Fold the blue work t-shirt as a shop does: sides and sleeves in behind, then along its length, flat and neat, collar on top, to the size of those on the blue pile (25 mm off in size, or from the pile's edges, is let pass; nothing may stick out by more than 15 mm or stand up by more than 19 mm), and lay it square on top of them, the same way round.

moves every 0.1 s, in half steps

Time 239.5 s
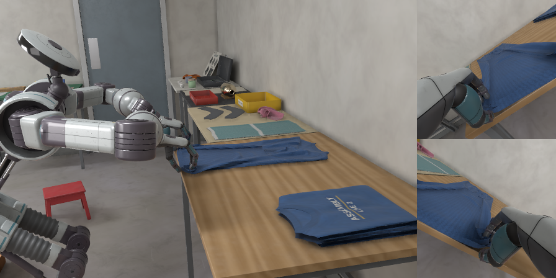C517 R469649641524597503596476512032t522532653i530584654m506583655e445584523 L460649716524597503404524488031t521468653i530416655m506417654e352596805

R496492500501500502500 L496492500
R494486501500500504500e500484500 L495486498500500504500
R493478499499500507500e498474496 L493476499499500507500
R495470498500500509500 L494470501500500509500
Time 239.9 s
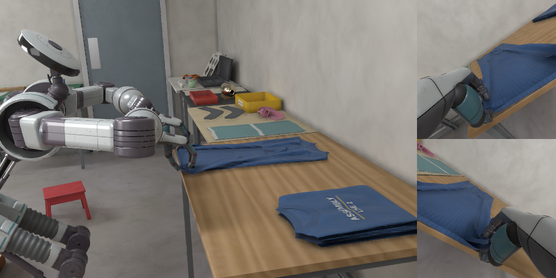C517 R468647641521598503597478512031t522533653i530584654m506583654e445581523 L459646715521598502403521488030t521467653i530417655m506417654e352595805

R497464499499500512500 L497464499500500511500
R500460500499500512500 L502462499499500512500e515472495
R503460501499500512500 L503462501499500512500
R505460502499500512500 L504460500499500512500
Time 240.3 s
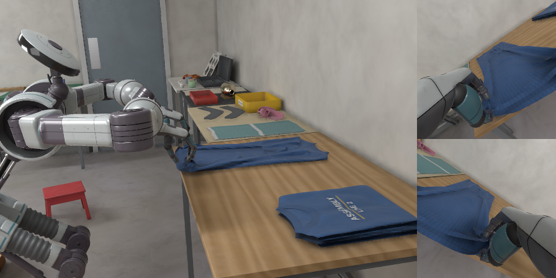C517 R467639641513599502598487512030t522533653i530584654m506583654e444576522 L458638716514599501402514488030t521467653i530417655m506417654e354590805

R507462501498500510500 L507462501499500512500
R509466500500500509500 L510466502500500509500
R509474500499500507500 L510474502499500507500
R507480501500500504500e497482499 L507482501500500504500
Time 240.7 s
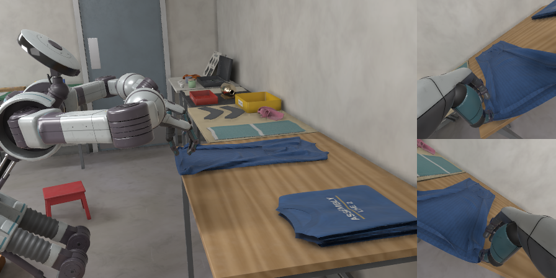C517 R469631641507600501599493512030t522533653i530584654m506583654e443572521 L460631716507600500401507488030t521467653i530417655m506417654e358586804

L503492501
L500498500501500502500
hold
hold
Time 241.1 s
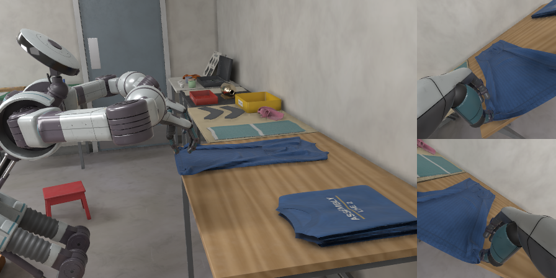C517 R469630641506600501599494512030t522533653i530584654m506583654e443571521 L460630716505600501401505488030t521467653i530417655m506417654e359585803

hold
hold
hold
hold
R501500502499494503500 L502498505
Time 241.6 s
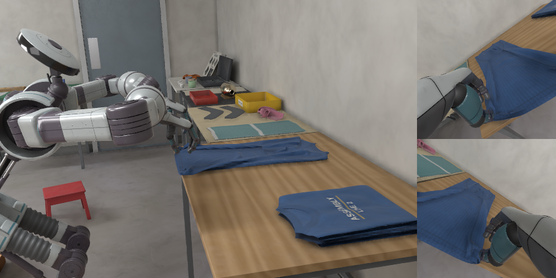C517 R469630641506600501599494513030t522533653i530584654m506583654e443571521 L460630716505600501401505488030t521467653i530417655m506417654e359585803

R501500502499488503500 L503498512
R501500502499482503500 L503496521
R501500502499476503500 L503496527
R502502504499470503500 L506494532
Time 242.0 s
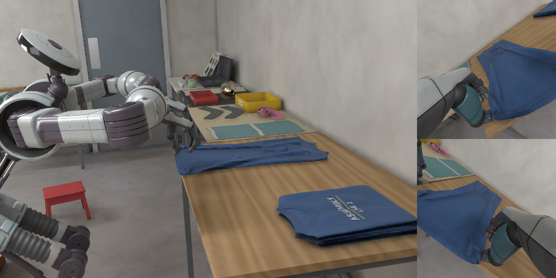C517 R469630642503600500596497528030t522533653i530584654m506583654e441572519 L461629721505600501401505488030t521467653i530417655m506417654e356585804

R502504504499466503500 L506494534499500503500
R502504505499466503500e484504474 L506494534
R504504505499466503500 L506494534e480494504
R504504505499468503500 L507494536
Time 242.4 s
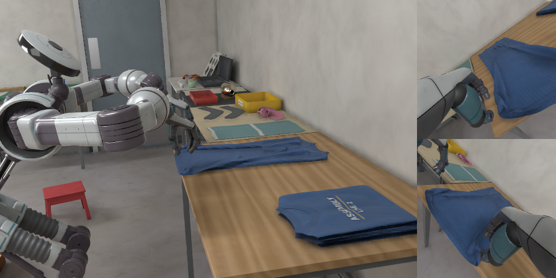C517 R470631643502600499586499551030t522533653i530584654m506583654e438573514 L462628728504600500401504488030t521467653i530417655m506417654e351586805

R502502505502468504500 L509490535500500500500
R500508504500466504500 L506498534
R503506503500466504500 L506494534
R502508505500466504500 L507494536
